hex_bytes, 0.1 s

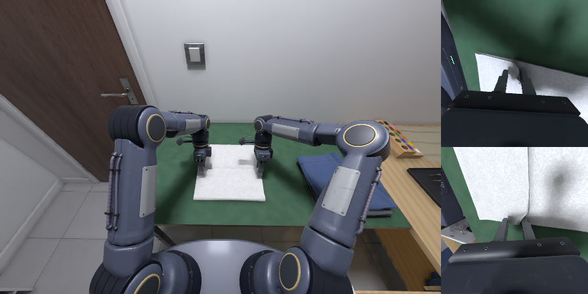R 177 629 401, 0 91 -41, 3 41 91, 28. L -85 630 409, 0 91 -40, 3 40 91, 28. Base. Head 0 49. Camera 1462, 0 75 66, 100 0 0

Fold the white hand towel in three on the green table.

8008397E87C7802800BFA8008397E77C78027FFBFC800800800800800
